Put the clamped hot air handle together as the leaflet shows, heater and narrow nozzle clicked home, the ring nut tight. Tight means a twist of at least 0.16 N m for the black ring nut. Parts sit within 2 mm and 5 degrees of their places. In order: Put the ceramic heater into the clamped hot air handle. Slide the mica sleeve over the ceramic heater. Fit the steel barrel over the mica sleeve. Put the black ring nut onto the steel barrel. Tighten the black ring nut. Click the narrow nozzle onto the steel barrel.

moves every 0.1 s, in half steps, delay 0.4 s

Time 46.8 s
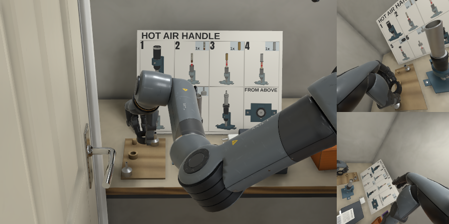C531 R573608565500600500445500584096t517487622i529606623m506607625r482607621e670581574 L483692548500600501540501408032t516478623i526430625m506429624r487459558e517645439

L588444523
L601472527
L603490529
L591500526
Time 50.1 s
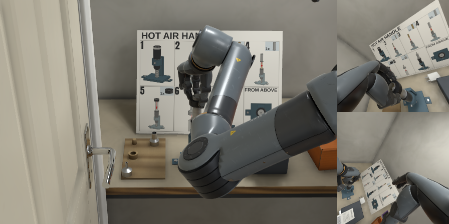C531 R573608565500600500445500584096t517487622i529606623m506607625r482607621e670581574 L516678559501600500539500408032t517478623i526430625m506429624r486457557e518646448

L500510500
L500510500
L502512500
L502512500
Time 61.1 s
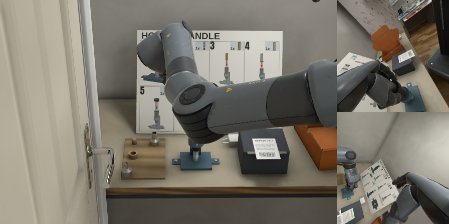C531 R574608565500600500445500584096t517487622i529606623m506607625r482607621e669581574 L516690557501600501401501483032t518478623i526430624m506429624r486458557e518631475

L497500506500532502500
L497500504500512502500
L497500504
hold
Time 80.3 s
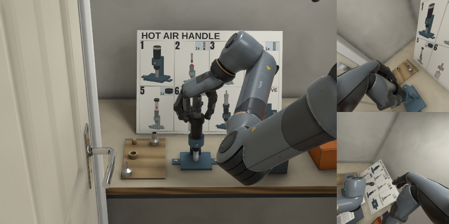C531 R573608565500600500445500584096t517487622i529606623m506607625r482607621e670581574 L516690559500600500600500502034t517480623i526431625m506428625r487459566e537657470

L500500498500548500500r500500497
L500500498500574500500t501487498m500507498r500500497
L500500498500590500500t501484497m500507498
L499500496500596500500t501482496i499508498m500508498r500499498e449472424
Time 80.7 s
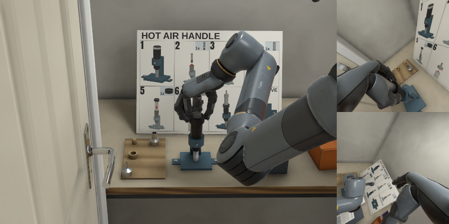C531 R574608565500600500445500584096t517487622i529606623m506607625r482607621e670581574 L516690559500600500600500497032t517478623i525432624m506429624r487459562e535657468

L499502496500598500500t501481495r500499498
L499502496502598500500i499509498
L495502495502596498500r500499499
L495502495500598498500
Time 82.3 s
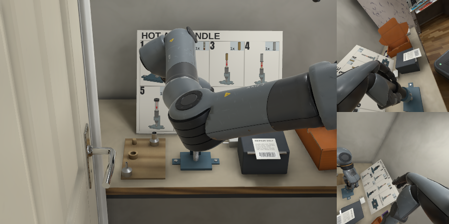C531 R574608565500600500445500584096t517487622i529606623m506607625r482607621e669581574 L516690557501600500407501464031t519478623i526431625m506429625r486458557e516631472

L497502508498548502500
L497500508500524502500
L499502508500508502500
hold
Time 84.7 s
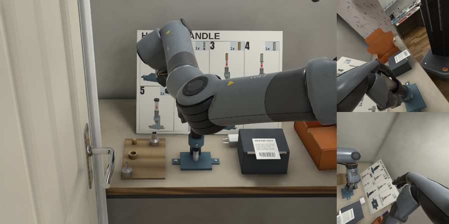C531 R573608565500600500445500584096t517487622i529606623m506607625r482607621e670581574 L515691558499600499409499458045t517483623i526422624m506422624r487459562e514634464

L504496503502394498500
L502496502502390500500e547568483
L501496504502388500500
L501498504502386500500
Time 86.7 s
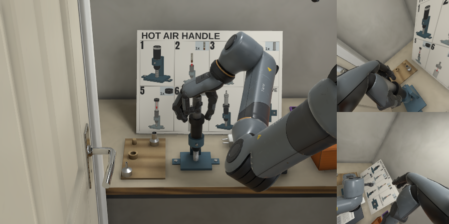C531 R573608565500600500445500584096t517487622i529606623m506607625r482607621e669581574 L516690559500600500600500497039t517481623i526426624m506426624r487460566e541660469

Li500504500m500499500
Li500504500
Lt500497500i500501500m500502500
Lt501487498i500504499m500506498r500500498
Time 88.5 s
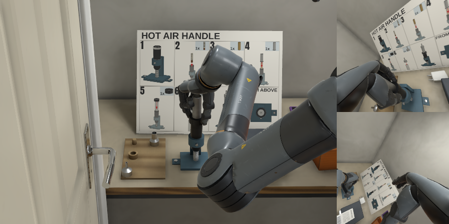C531 R574608565500600500445500584096t517487622i529606623m506607625r482607621e670581574 L517690559500600500540500408030t518479624i525434624m506431624r487459557e522651446

L492502499500534500500
L492502499500532500500
L492502501500532500500
L492502501500534500500
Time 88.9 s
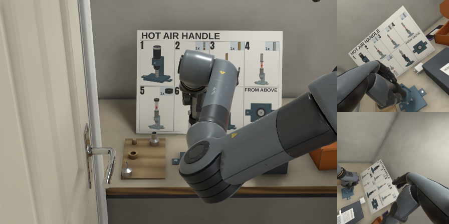C531 R574608565500600500445500584096t517487622i529606623m506607625r482607621e670581574 L517690558500600500497500400030t518479623i525433624m506431624r486458557e517645445

L492502501500534500500
L492502501500532500500
L492502501500532500500
L492502501500534500500t498469489i499516495m500515494r500499500
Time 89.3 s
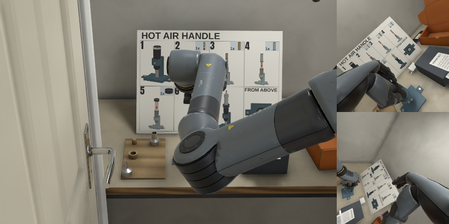C531 R574608565500600500445500584096t517487622i529606623m506607625r482607621e669581574 L517690558500600500472500404030t518479624i525433624m506431624r486458557e515641448

L492502501500534500500
L494502501500534500500
L493502503500534500500
L494502501500534500500
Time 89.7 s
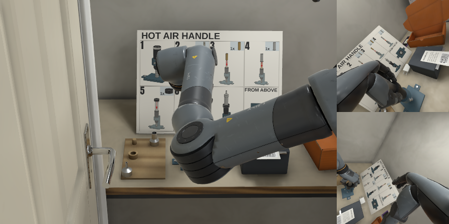C531 R574608565500600500445500584096t517487622i529606623m506607625r482607621e669581574 L517690558501600500450500413030t520478623i525433624m506431624r486458557e514639452

L496502501500526500500
R500500500 L496502499500518502500t497470490i499519494
L496502499500514502500
L496502501500514500500
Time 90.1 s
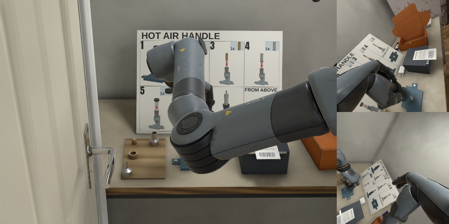C531 R573608565500600500445500584096t517487622i529606623m506607625r482607621e669581574 L516690558501600500431501428030t519478623i526431625m506431624r486457556e515638458

L496502501500512500500
L496502501500512500500
L498502500500514502500
L500500500500496500500
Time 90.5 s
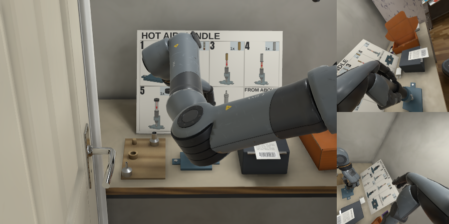C531 R574608565500600500445500584096t517487622i529606623m506607625r482607621e670581574 L516690558501600500422501438031t519478623i526431625m506431624r486457556e515637460

Lt496470490m500514495
hold
hold
hold
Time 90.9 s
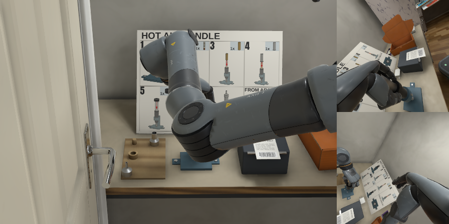C531 R574608565500600500445500584096t517487622i529606623m506607625r482607621e670581574 L516690558500600500419501442031t519478623i526431625m506431624r486457556e515637461

Lt498481495i499512497m500509497
Lt499497500i500502500m500502500
Lt500501500i500499500m500499500
Lt500501500i500499500m500498500
Lt500501500i500498500m500498500
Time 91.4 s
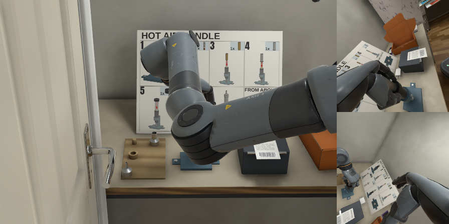C531 R574608565500600500445500584096t517487622i529606623m506607625r482607621e670581574 L516690558501600501421501438031t518479623i526431625m506431624r486457556e515637460

Lt500502500i500498500m500498500
Lt499506500i501493500m500493500r500501503
L500500500t499504500r500502506
Lt499502500i500496500r500503507
Lr500501506
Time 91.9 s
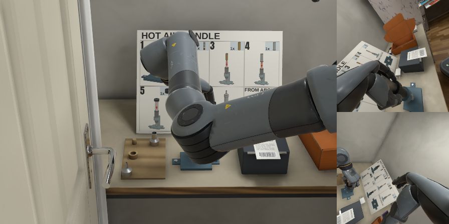C531 R573608565500600500445500584096t517487622i529606623m506607625r482607621e670581574 L516690558501600501421501439037t518481623i526428625m506428625r486457556e515637461

L500492500500496500500
L500474500500486500500t500499500r500500502
L500448498500470502500
L500422498500456502500r500500501
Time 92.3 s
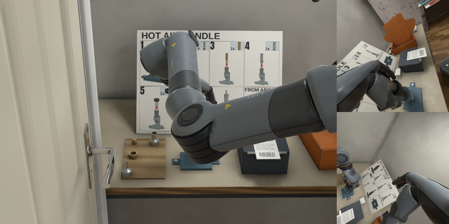C531 R573608565500600500445500584096t517487622i529606623m506607625r482607621e670581574 L516690558501600500421501439047t517485623i526422625m506422625r487460563e515637461

L497408495500446500500r500500501
L487410494500440500500
L467428489500434500500
L434464480498430498500
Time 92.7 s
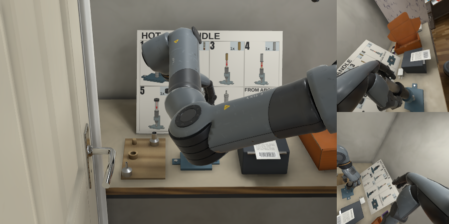C531 R573608565500600500445500584096t517487622i529606623m506607625r482607621e670581574 L516682558500600500431500427046t517485623i526421625m506422625r487460566e513635455

L409492472500428498500
L399502469500426498500
L399502469500426500500
L399502471500428500500
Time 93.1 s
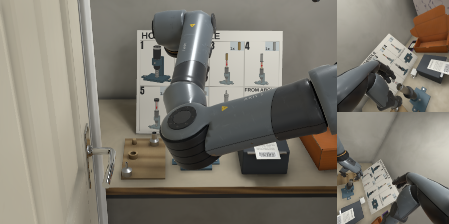C531 R574608565500600500445500584096t517487622i529606623m506607625r482607621e670581574 L511665556499600500471500404046t517485623i526421625m506422625r487460567e509630445

L403512471500430500500
L413536475500436502500
L430562480500448502500e508520503
L459588488498468500500
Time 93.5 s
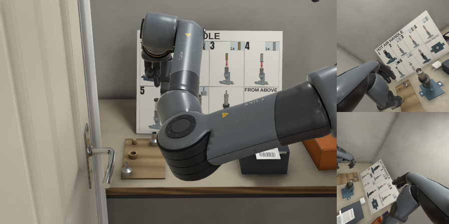C531 R573608565500600500445500584096t517487622i529606623m506607625r482607621e670581574 L489665549500600500526500403046t517485623i526421625m506422625r487460567e509630438

L482602495500486500500
L496606499
L500606500
L502604500
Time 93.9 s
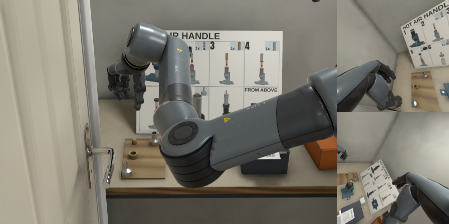C531 R573608565500600500445500584096t517487622i529606623m506607625r482607621e670581574 L472674544500600500564500423046t517485623i526421625m506422625r487460567e511634438

L502592500
L502570500
L502542500
L502520500
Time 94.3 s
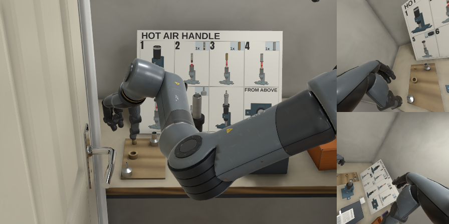C531 R573608565500600500445500584096t517487622i529606623m506607625r482607621e670581574 L471699544500600500566500425046t517485623i526421625m506422625r487460567e516643440

hold
hold
hold
hold
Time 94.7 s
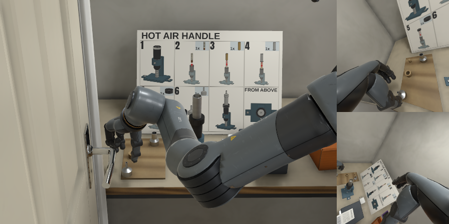C531 R573608565500600500445500584096t517487622i529606623m506607625r482607621e670581574 L471709544500600500566500425046t517485623i526421625m506422625r487460567e518647442

L499512494498498500500t499496500i500505500m500505500
L500524488498496500500t500493499i500504499m500504499r500500499
L499534492t500499500i500502500m500502500r500501500
L498538498t500496500i500504500m500503500r500501500
L500538500t501487498i499508499m500507498r500500498
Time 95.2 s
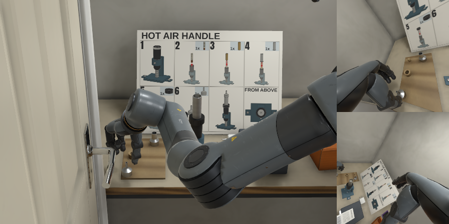C531 R573608565500600500445500584096t517487622i529606623m506607625r482607621e670581574 L471710544500600500566500425046t517484623i526422625m506422625r487460567e519647442

L502532500t500498500i500502500m500502500r500499500
L500518498t500504501i500497500m500498501
hold
Li500498500m500498500
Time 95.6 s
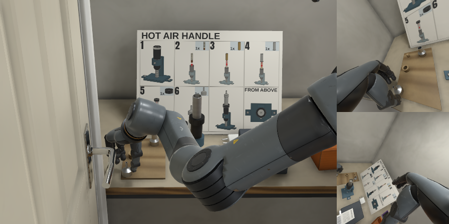C531 R573608565500600500445500584096t517487622i529606623m506607625r482607621e670581574 L471717542500600499567499426035t517479623i526427625m506427625r487460566e521650444

hold
Lt500496500i500503500m500504500
Lt500494500i500505500m500505500
Lt500494500m500505500
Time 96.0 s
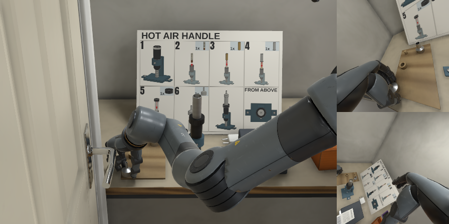C531 R573608565500600500445500584096t517487622i529606623m506607625r482607621e670581574 L471721542500600499567500426036t517479624i526426625m506427625r487459566e522651444

Lt500495500i500505500m500505500
Lt500495500i500505500m500505500
Lt500496500i500505500m500505500
Lt500499500i500501500m500501500
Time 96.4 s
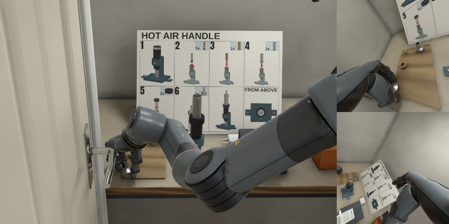C531 R573608565500600500445500584096t517487622i529606623m506607625r482607621e670581574 L471721542500600499567500426027t517475624i526431625m506431625r487459566e522651444

Lt500493498i500502499m500502499r500500499
Lt501487496i500505498m500505497r500500497
Lt501483495i499507498m500507497
L500498500t501485495i499508498r500500497
L500482500m500508498r500500497e491488495
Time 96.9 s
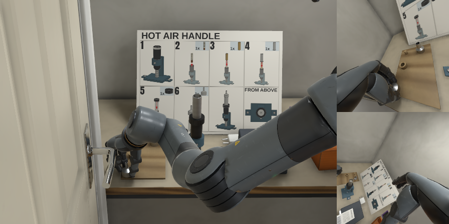C531 R573608565500600500445500584096t517487622i529606623m506607625r482607621e670581574 L471721542500600499567500426022t517473624i525434625m506435625r487459566e522651444

L500460500t502486496
L500432500m500508497r500500497
L500412498
L500398498r500499497
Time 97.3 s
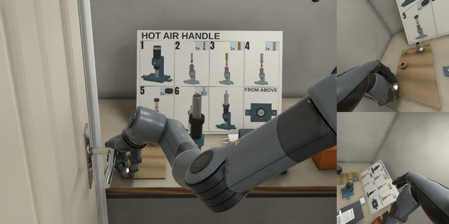C531 R573608565500600500445500584096t517487622i529606623m506607625r482607621e670581574 L471720542500600499567499426018t517470623i525434624m506435624r487459563e521650443

L500392498
L506388501500500498500
L516390504r500499498e477458491
L535398509e480464497
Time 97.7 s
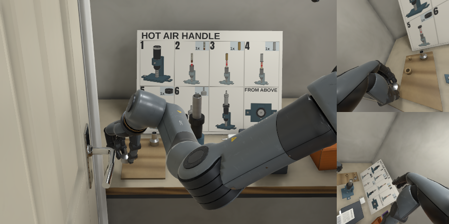C531 R573608565500600500445500584096t517487622i529606623m506607625r482607621e670581574 L471705542500600500567500426018t517470623i525434624m506436624r487459559e516644439

L554408516500500500500e487476506
L575430525e494488515
L590450532
L602474535
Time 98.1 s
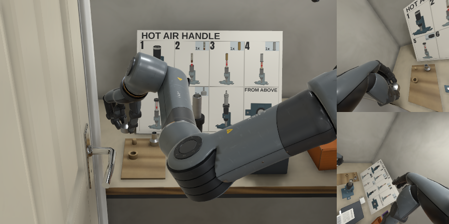C531 R573608565500600500445500584096t517487622i529606623m506607625r482607621e670581574 L473681543500600500567500426018t517470623i525434624m506436624r487458557e512636437

L604490536
L602498535
L596500533
L579500526
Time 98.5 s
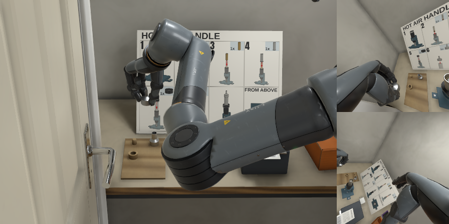C531 R573608565500600500445500584096t517487622i529606623m506607625r482607621e670581574 L490667549500600501568500426018t517470623i525434624m506436624r486457556e512636442

L554500516
L527500508
L508500501500502500500
hold
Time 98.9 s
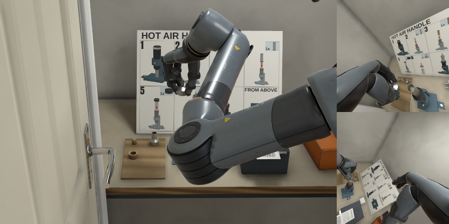C531 R573608565500600500445500584096t517487622i529606623m506607625r482607621e670581574 L512667556500600500568500426018t517470623i525434624m506436624r486457556e515640451

L498500500
hold
L500500500
hold
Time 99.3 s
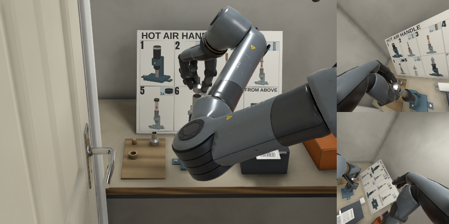C531 R573608565500600500445500584096t517487622i529606623m506607625r482607621e670581574 L517667558500600500567500426018t517470623i525434624m506436624r486457556e516641453

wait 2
L500504500
L498508500498500498500
L498510500
L498510502498500498500
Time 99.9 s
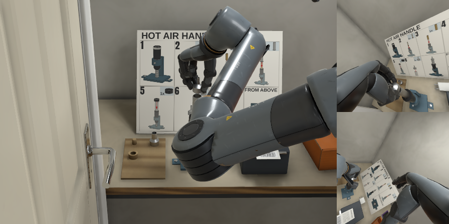C531 R573608565500600500445500584096t517487622i529606623m506607625r482607621e670581574 L517667558500600500567500426018t517470623i525434624m506436624r486457556e516641453

L500510500498500498500
L500508500498500498500
L500510500
L500510500
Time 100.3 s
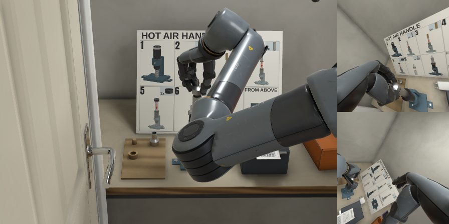C531 R573608565500600500445500584096t517487622i529606623m506607625r482607621e670581574 L516670558502600499567498426018t517470623i525434624m506436624r486457556e516641453

L502508500
L500508500
L500508500
hold
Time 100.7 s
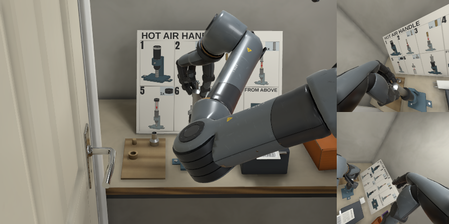C531 R573608565500600500445500584096t517487622i529606623m506607625r482607621e670581574 L516671558503600498567497426018t517470623i525434624m506436624r486457556e516642453

L500500500
hold
hold
hold
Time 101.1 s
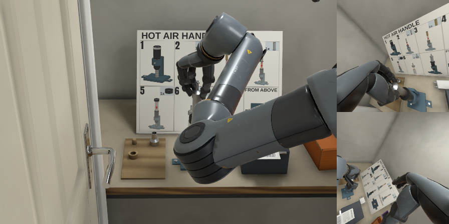C531 R574608565500600500445500584096t517487622i529606623m506607625r482607621e670581574 L516672558503600498567497426018t517470623i525434624m506436624r486457556e516642453

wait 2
Lt501478492i499512496m500510496r500500501
Lt503466486i499518494m500516493
Lt504466485
Lt505466485i499518494
L500502500m500517492r500500499
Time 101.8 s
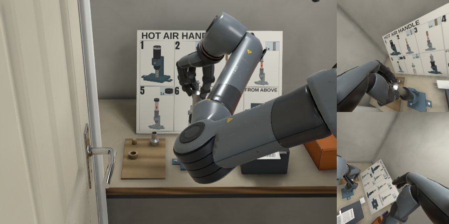C531 R573608565500600500445500584096t517487622i529606623m506607625r482607621e670581574 L516672558503600498567497426018t517470623i525434624m506436624r486457556e516642453

L500506500
L500512500
L500514500
L500516500
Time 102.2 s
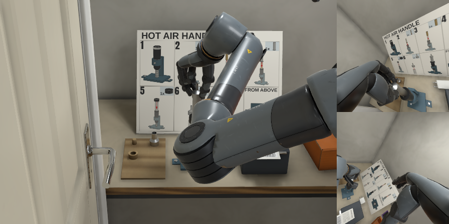C531 R574608565500600500445500584096t517487622i529606623m506607625r482607621e670581574 L516672558503600498567497426017t516469623i525435624m506436624r486457557e516642453

L500518500
L500520500
L500524500
L500524502
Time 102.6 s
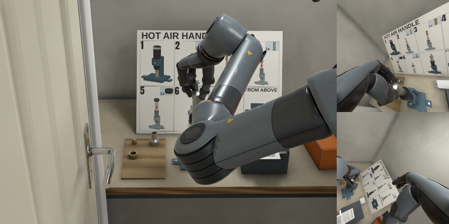C531 R574608565500600500445500584096t517487622i529606623m506607625r482607621e670581574 L516673558502600499567497426017t516469623i525435624m506436624r486457556e517643453

L500522502
hold
hold
L500514500
